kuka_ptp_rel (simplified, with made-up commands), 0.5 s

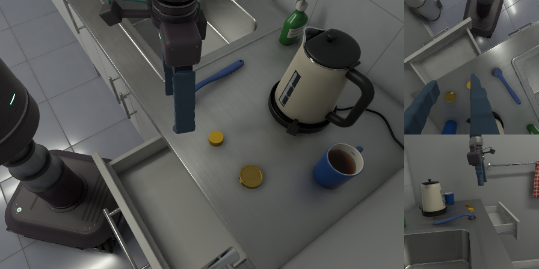R joints -9 14 4 20 -9 20 -16, 565 36 195, -5 -4 -100, -42 91 -1, 81. Torso joints 301. Camera 677 -307 648, -8 49 -87, 98 19 2

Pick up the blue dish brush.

PTP_REL {A1 -8.50, A2 3.87, A3 -1.59, A4 -3.04, A5 3.06, A6 0.63, A7 -4.16}
GRIP(70.2)
